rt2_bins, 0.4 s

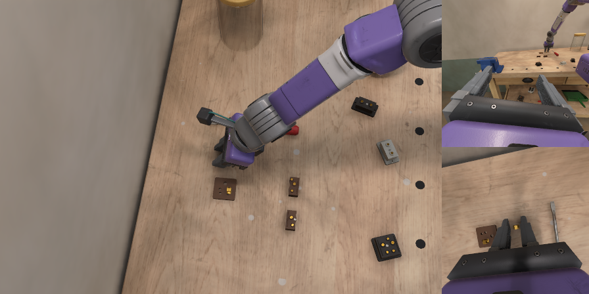R 128 -787 19, 1 -44 -90, -100 -2 0, 24. L 410 48 217, 11 -99 -7, -96 -9 -28, 94. Camera 482 -663 970, -36 -12 -92, -14 99 -8

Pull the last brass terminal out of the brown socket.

0 151 140 155 128 128 128 182 128 128 128 128 128 128 0
